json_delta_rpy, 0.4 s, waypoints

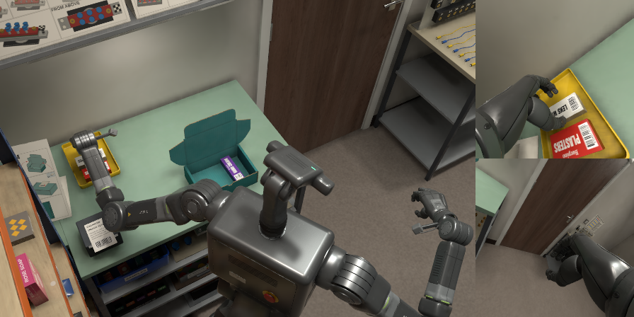R 484 -303 1014, 34 25 -91, 73 54 42, 28, tips 15 26 124, 21 68 125, 4 68 125, -13 69 122, -28 71 109. L 141 840 920, 4 8 -100, -50 -86 -9, 54, tips 15 -12 125, 23 -81 125, 6 -82 125, -10 -40 66, -21 -39 59. Base. Camera -584 -225 2360, 54 31 -78, 52 -86 2

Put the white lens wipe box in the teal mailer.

{"right": {"position": {"x": -0.1, "y": 0.3, "z": 0.1}, "thumb": {"thumb_x": 0.1, "thumb_y": 0.0, "thumb_z": 0.0}, "index": {"index_x": 0.0, "index_y": 0.1, "index_z": 0.0}, "middle": {"middle_x": 0.0, "middle_y": 0.2, "middle_z": 0.1}, "ring": {"ring_x": 0.0, "ring_y": -0.5, "ring_z": 0.0}, "little": {"little_x": 0.1, "little_y": 0.7, "little_z": 0.0}}, "left": {"position": {"x": 0.4, "y": -0.9, "z": -32.2}, "rotation": {"roll": 0.1, "pitch": -0.1, "yaw": -0.1}, "thumb": {"thumb_x": 0.0, "thumb_y": 0.4, "thumb_z": 0.0}, "index": {"index_x": 0.0, "index_y": 0.5, "index_z": 0.0}, "middle": {"middle_x": 0.0, "middle_y": -0.3, "middle_z": 0.0}, "little": {"little_x": -0.4, "little_y": -0.4, "little_z": -0.4}}, "base": {"forward": -0.1, "left": 0.0, "turn_left": 0.0}}
